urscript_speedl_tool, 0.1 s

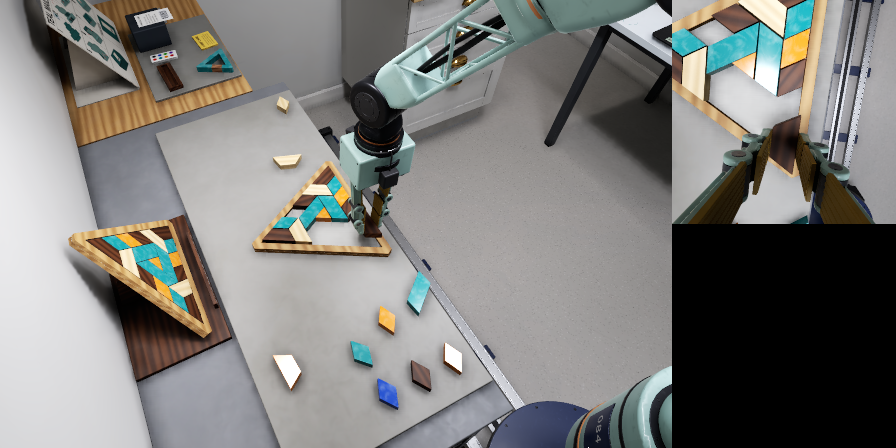R 61 837 610, -3 100 -3, 90 4 44, 32. Base. Camera 926, -1 81 58, 100 1 0

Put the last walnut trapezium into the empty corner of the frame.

speedl(in_tool([-0.009, -0.009, 0.009, 0.14, -0.05, 0.00]), a=5)
rq_move(222)
set_base([0.000, 0.000, 0.00])
